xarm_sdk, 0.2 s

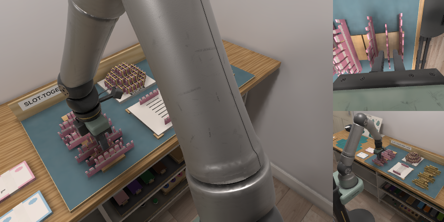R 472 43 80, 0 0 -100, -100 -3 0, 20. Base. Camera -3 138 600, 59 -42 -69, -64 -77 -8
arm.set_servo_cartesian([472.0, 43.5, 79.8, 179.9, 0.1, -88.5])
arm.set_gripper_position(155)
base.move(0.0, 0.0, 0.0)

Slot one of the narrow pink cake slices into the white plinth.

arm.set_servo_cartesian([472.7, 44.2, 70.8, 180.0, 0.1, -88.5])
arm.set_gripper_position(0)
base.move(0.0, 0.2, 0.0)
